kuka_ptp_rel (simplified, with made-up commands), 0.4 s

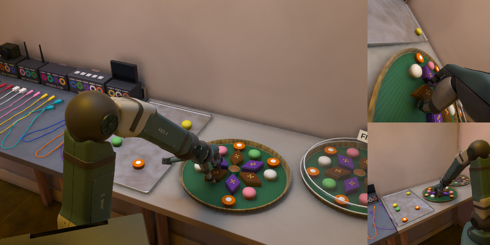R joints 51 6 130 -2 -21, 373 -376 26, -5 -28 -96, 82 -55 12, 26, tips 14 18 124, 15 75 125, 6 43 72. Torso joints 477. Base. Camera -579 -85 849, 82 -17 -54, -22 -97 -3

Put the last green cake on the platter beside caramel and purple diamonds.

PTP_REL {A1 0.00, A2 -0.98, A3 -0.42, A4 1.39, A5 0.00}
GRIP(26.7)
SET_index({index_x -0.1, index_y 1.6, index_z 0.0})
SET_middle({middle_x 0.0, middle_y -0.1, middle_z 2.0})
